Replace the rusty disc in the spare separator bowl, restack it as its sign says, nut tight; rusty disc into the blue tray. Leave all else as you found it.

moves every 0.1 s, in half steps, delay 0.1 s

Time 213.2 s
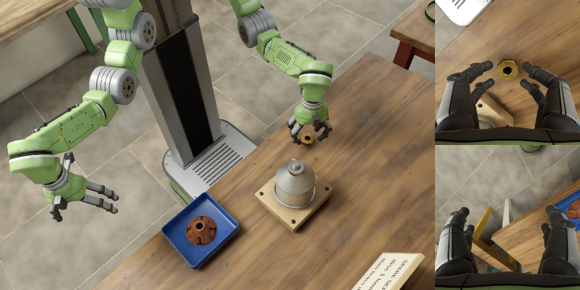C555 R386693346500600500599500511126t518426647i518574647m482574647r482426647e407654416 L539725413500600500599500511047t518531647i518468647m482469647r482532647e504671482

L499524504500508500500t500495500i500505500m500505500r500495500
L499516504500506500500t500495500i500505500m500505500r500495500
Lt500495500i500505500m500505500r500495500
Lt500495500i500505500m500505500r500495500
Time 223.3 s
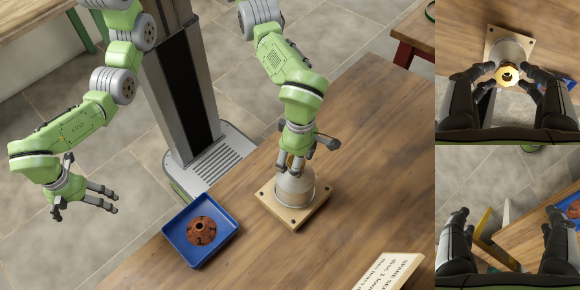C555 R386693346500600500599500511126t518426647i518574647m482574647r482426647e407655417 L523685366500600500463500407041t519529647i518471646m482471647r482529647e505633441

L501498504500394500500
L501498504500394500500
L499498504500394500500
L499498502500396500500
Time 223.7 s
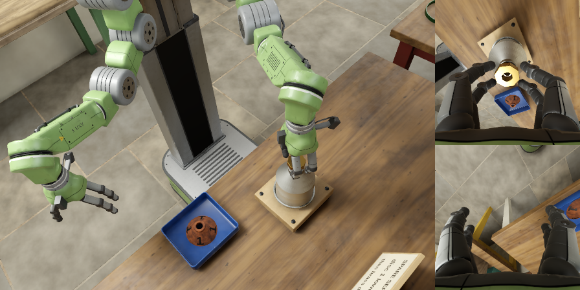C555 R386693346500600500599500511126t518426647i518574647m482574647r482426647e407655417 L523685366500600500540500408041t519529647i518471646m482471647r482529647e505635440

L501498503500396500500
L501498504500394500500
L501498504500392500500
L501498504500394500500
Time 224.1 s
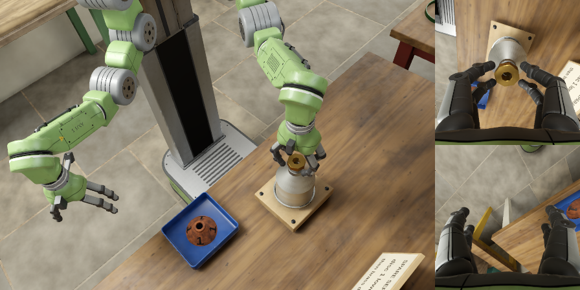C555 R386693346500600500599500511126t518426647i518574647m482574647r482426647e407655417 L523685366500600500593500463041t519529647i518471646m482471647r482529647e506637440

L501498504500394500500
L499498504500394500500
L499498504500394500500
L499498504500394500500
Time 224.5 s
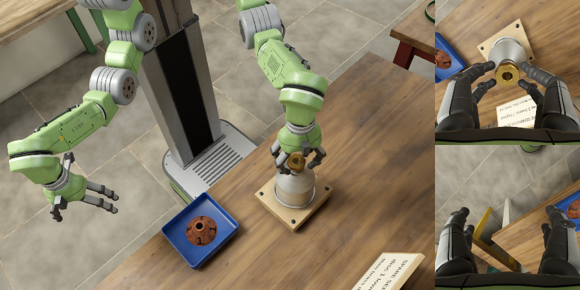C555 R386693346500600500599500511126t518426647i518574647m482574647r482426647e407655417 L523685366500600501592499539041t519529647i518471646m482471647r482529647e506638439

L501498504500394500500
L501498504498394499500
L501498504498394499500
L501498504500394500500
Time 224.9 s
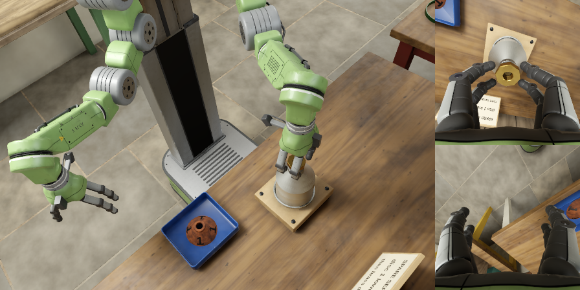C555 R386693346500600500599500511126t518426647i518574647m482574647r482426647e407655417 L523685366500600500538500593041t519529647i518471646m482471647r482529647e506639440

L501496504499392502500
L499498504499394502500
L499498504500418500500
L501496504500460500500
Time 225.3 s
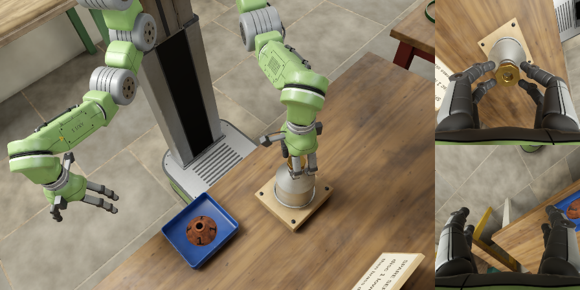C555 R386693346500600500599500511126t518426647i518574647m482574647r482426647e407655417 L523685366500600500467500594041t519529647i518471646m482471647r482529647e506639439

L501498504500490500500
hold
hold
L499500504t500495500i500504501m500505500r500495500
L498502506498500499500
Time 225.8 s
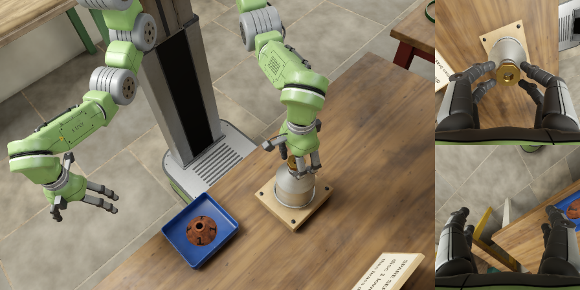C555 R386693346500600500599500511126t518426647i518574647m482574647r482426647e407655417 L523685366500600500462500593041t519529647i518471646m482471647r482529647e506639439

Lt500495500i500504500m500505500r500495500
Lt500495500i500505500m500505500r500495500
Lt500495500i500506500m500505500r500495500
L501498504500508500500t500495500m500505500r500495500
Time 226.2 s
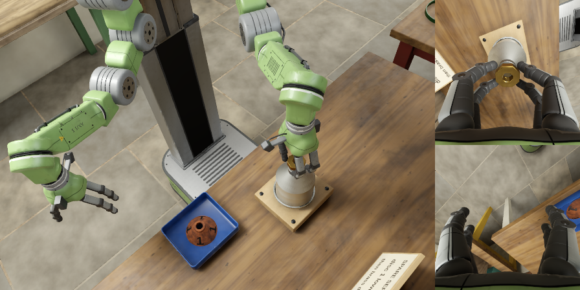C555 R386693346500600500599500511126t518426647i518574647m482574647r482426647e407655417 L523685366500600500462500593029t519522647i518476647m482477647r482523647e506640440

L501498503500544500500t500499500i500505500m500501500r500499500
L501498503500582500500t500498499i500502499m500502499r500498499
L501498504500602500500t500489496i500514495m500514495r500485495
L501500504500606500500t500480492i500526489m500526489r500472488
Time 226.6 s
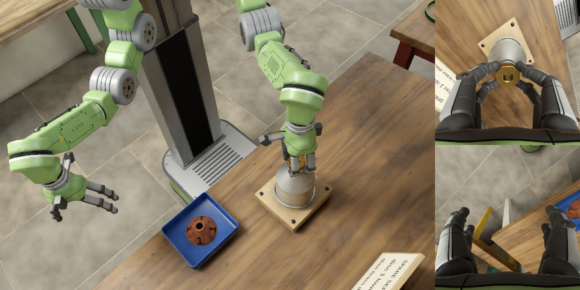C555 R386693346500600500599500511126t518426647i518574647m482574647r482426647e407655416 L523685366500600500502500600025t519521647i518480647m482479647r482522647e506640440

L501498504500606500500t499475488i500533483m500534483r500465483
L501498504498606499500m500532484
L501498503498606499500r500468484
L501496503500606500500t499478490
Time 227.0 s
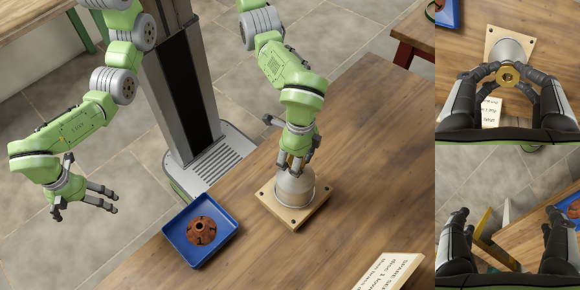C555 R386693346500600500599500511126t518426647i518574647m482574647r482426647e407655417 L523686366500600500572500569019t519517646i518482646m482481646r482519646e506639440

L499496502500606500500
L499498502500606500500
L499496502500608500500
L499496502500606500500
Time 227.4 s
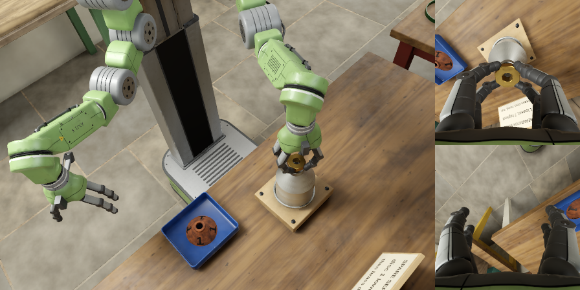C555 R386693346500600500599500511126t518426647i518574647m482574647r482426647e407655416 L523686366500600500600500498019t520517646i518482646m482481646r482519646e506637440

L499498502498606499500
L499498502498606499500
L499496504500606500500
L499498502500606500500
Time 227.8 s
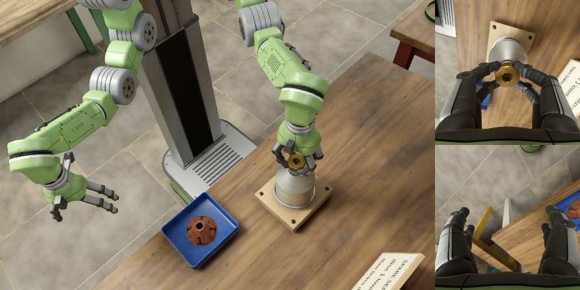C555 R386693346500600500599500511126t518426647i518574647m482574647r482426647e407655416 L523686366500600500570500428019t520517646i518482646m482481646r482519646e506636440

L499498502500608500500
L499498504498608499500
L499498504498606499500
L501498504500606500500
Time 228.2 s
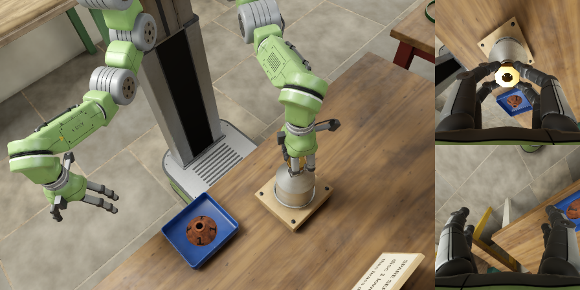C555 R386693346500600500599500511126t518426647i518574647m482574647r482426647e407655416 L523686366500600500498500400019t520517646i518481646m482481646r482518646e505634441

L501498503500606500500
L501498503500608500500e500490500
L501498504500606500500
L501498503500606500500
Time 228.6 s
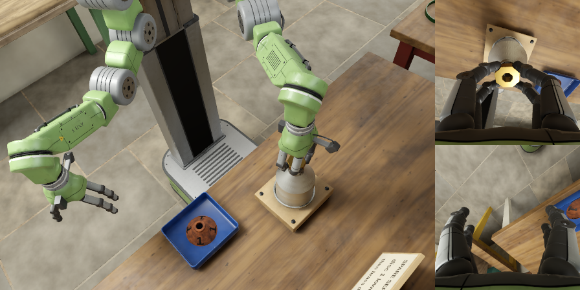C555 R386693346500600500599500511126t518426647i518574647m482574647r482426647e407655416 L523686366500600500428501431019t520517646i518482646m482481646r482518646e505631441

L501498503499606502500
L501498504497608501500
L501498504498606499500
L499498502500598500500
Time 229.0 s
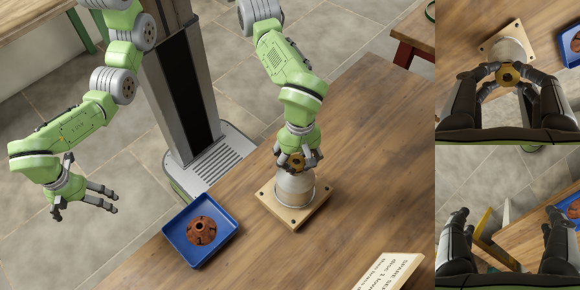C555 R386693346500600500599500511126t518426647i518574647m482574647r482426647e407655416 L523686366500600500400500502019t520517646i518482646m482481646r482518646e505629442

L499498502500562500500
L501498503500524500500t498479490i501532483m501532484r501468484
Li501532484m501532484r501468484
Li501532484m501532484r501468484
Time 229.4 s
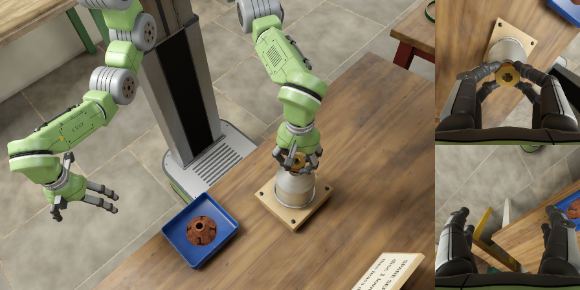C555 R386693346500600500599500511126t518426647i518574647m482574647r482426647e407655416 L523686366500600500408500539019t520517646i518482646m482481646r482519646e505627441

Lt499484493i501525489m501525489r501475489
L501496503t500494498i500509497m500509497r500491497
L501494503t500501500i500499500m500499500r500501500
Lt500501500
Lt500501500i500498500m500498500r500501500
L499496504t500501500i500498500m500498500r500501500
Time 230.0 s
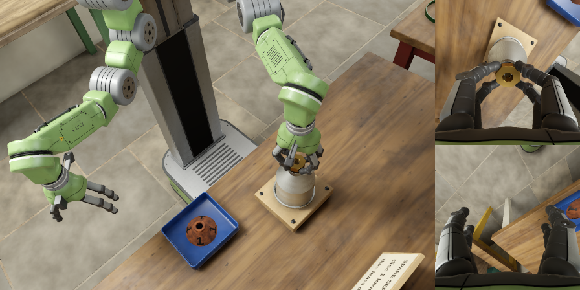C555 R386693346500600500599500511126t518426647i518574647m482574647r482426647e407655416 L523686366500600500408500539024t520520646i518480646m482479646r482522647e505627441

L499496504500492500500t499505500i500494500m500495500r500504500
L499498504500456500500t499509500i500492500m500491500r500508500
L501500504500418500500t499508500r500508500
L501500504500398500500m500496500r500504500
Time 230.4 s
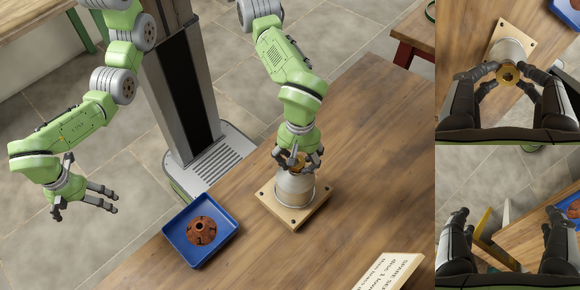C555 R386693346500600500599500511126t518426647i518574647m482574647r482426647e407655416 L523685366500600500402500518037t519526647i518474646m482473646r482527647e505628441

L501498504500394500500
L501498504498394499500
L501500504500394500500
L499500504500394500500
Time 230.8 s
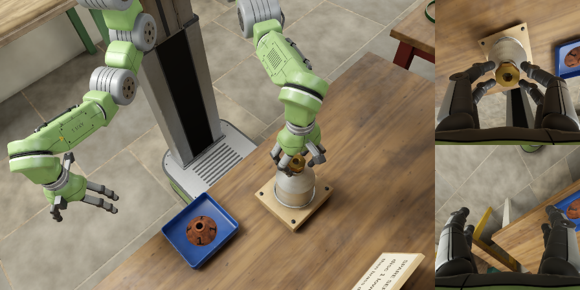C555 R386693346500600500599500511126t518426647i518574647m482574647r482426647e407655417 L523685366500600500417500444042t519529646i518471646m482470646r482530647e505632441

L499498504500394500500
L499498504500394500500
L501496504500392500500
L501498504500394500500
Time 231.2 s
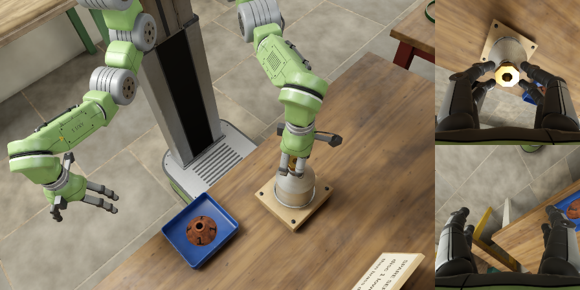C555 R386693346500600500599500511126t518426647i518574647m482574647r482426647e407655417 L523685366500600500481500402042t519529646i518471646m482470646r482530647e506634441

L501500504500394500500
L499498504500394500500
L501498504500394500500
L501498504500394500500
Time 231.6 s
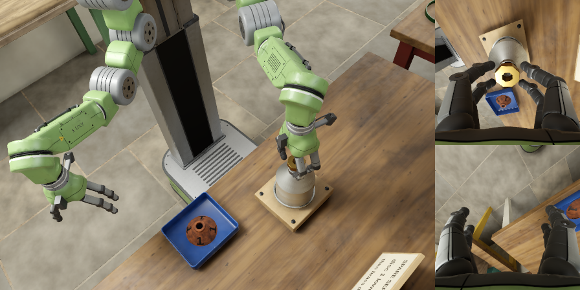C555 R386693346500600500599500511126t518426647i518574647m482574647r482426647e407655417 L523685366500600500556500417042t519529646i518471646m482470646r482530647e506636440

L501498504500394500500
L499498502500394500500
L499498504500394500500
L499498504500394500500
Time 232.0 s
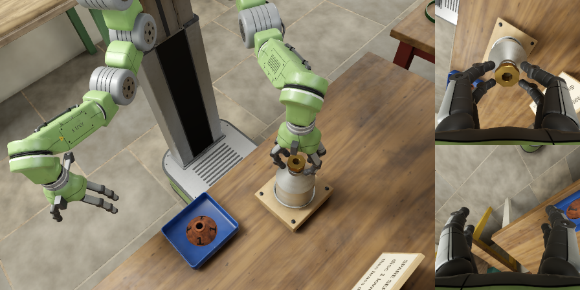C555 R386693346500600500599500511126t518426647i518574647m482574647r482426647e407655417 L523685366500600500598500481042t519529646i518471646m482470646r482530647e506638440

L501498504500394500500
L501498504500394500500
L501498504500394500500
L501498504500392500500
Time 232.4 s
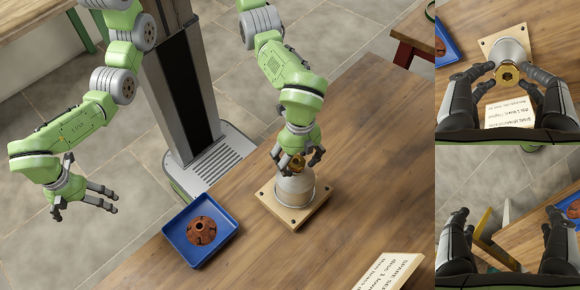C555 R386693346500600500599500511126t518426647i518574647m482574647r482426647e407655417 L523686366500600500583500556042t519529646i518471646m482470646r482530647e506639440

L501498504500392500500
L501498504500394500500
L499496502500394500500
L499498504498394499500
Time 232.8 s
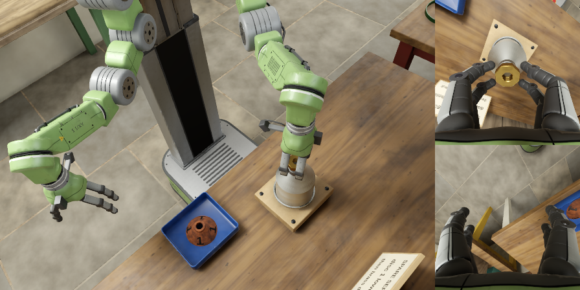C555 R386693346500600500599500511126t518426647i518574647m482574647r482426647e407655417 L523685366500600500519500598042t519529646i518471646m482470646r482530647e506639439

L501500504498402499500
L501498504500438500500
L501496504499476502500
hold
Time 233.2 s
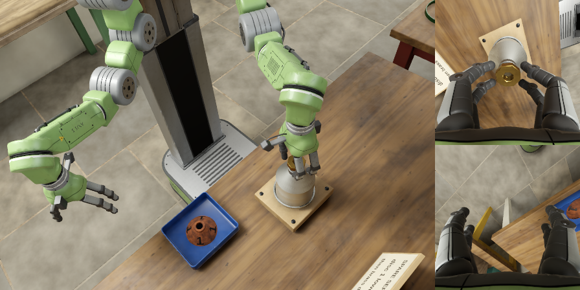C555 R386693346500600500599500511126t518426647i518574647m482574647r482426647e407655417 L523685366500600500463500593042t519529646i518471646m482470646r482530647e506640440

hold
L499498504
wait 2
L498498506
hold
